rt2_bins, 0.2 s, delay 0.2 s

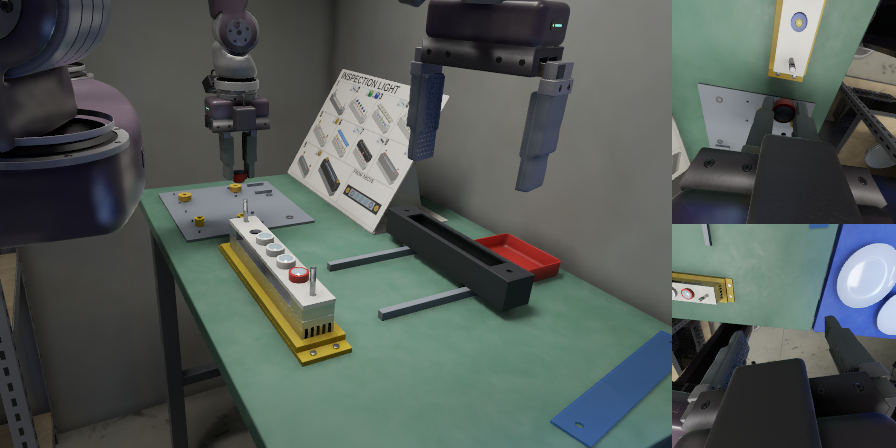R 381 -326 293, 0 0 -100, 31 -95 0, 94. L 331 174 140, 0 1 -100, -100 -2 0, 26. Base. Camera 81 -643 405, 44 81 -39, 89 -46 5

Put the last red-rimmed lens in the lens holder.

0 128 128 128 128 128 128 0 128 106 114 128 128 128 255 128 128 128
